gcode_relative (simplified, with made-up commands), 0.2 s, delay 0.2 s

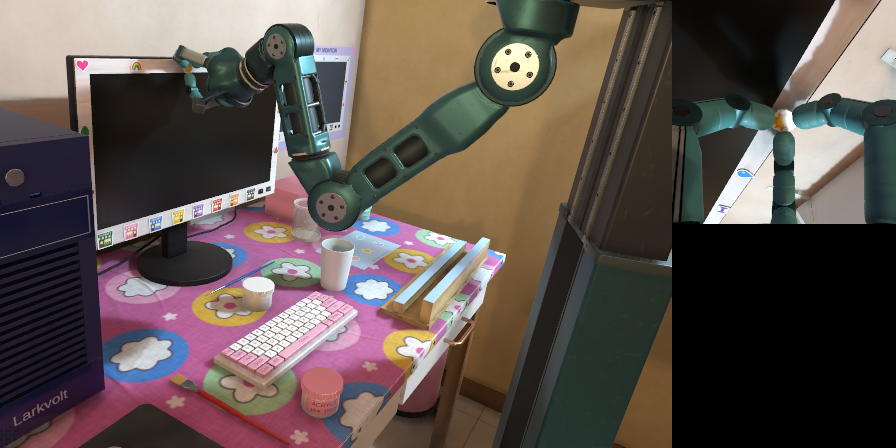R 640 -122 445, 93 -38 3, -4 -2 100, 17, tips 0 -17 136, 14 8 137, -14 8 137. Base. Camera 188 798 548, 14 -92 -36, -98 -19 11

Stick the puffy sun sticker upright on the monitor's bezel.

G91 G1 X0.0 Y0.0 Z0.0 A0.0 B0.0 C0.0 S1.8
